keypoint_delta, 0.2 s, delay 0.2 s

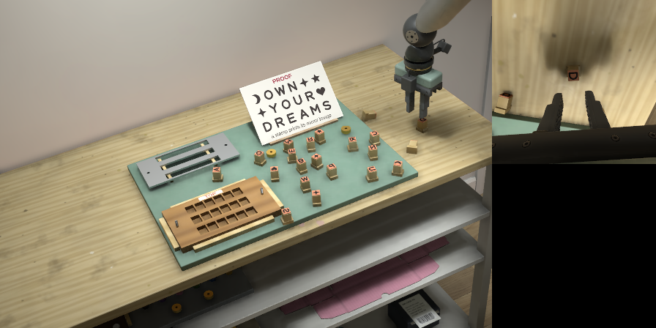R 310 1032 1485, 0 100 0, 64 0 -77, 30. Base. Camera 1107, -7 61 79, 99 12 0

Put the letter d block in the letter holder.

R518516515502500500500500498 B500500500
